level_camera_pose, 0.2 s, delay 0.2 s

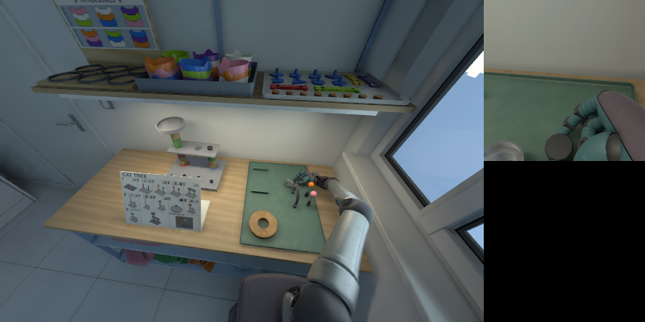R 370 841 700, -66 74 16, 16 -7 98, 14, tips 14 26 124, 18 67 125, 6 44 66, -10 40 58, -21 40 53. Base. Camera 862, 0 69 73, 100 0 0
R593710425434574516516493598014t500500500i500500500m500500500r500500500l500500500 B500500500

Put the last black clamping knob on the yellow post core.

R593703425434574516516493598000t506533487i503470488m500501496r499502498l500501499
